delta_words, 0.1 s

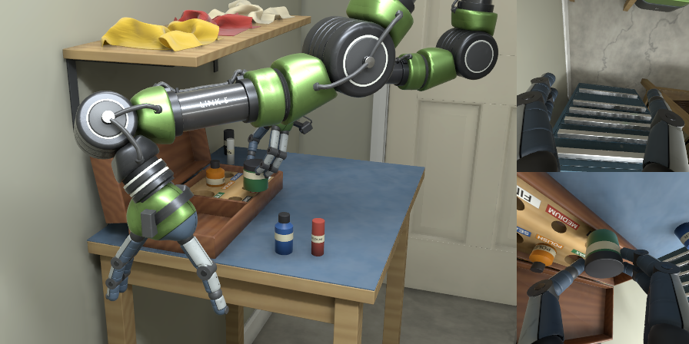R -4 448 1323, -39 90 -20, 45 0 -89, 46, tips 0 -32 145, 12 32 147, -12 32 147. L -122 434 752, 0 100 0, 95 0 -31, 126, tips 0 75 145, 12 -74 147, -12 -74 147. Base. Camera 559, 0 33 94, 100 0 0

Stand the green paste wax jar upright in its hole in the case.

R left 48 down 4 away 11 tipaway 0 close 15t500514497i500488498m500488497 L right 0 tipaway 0
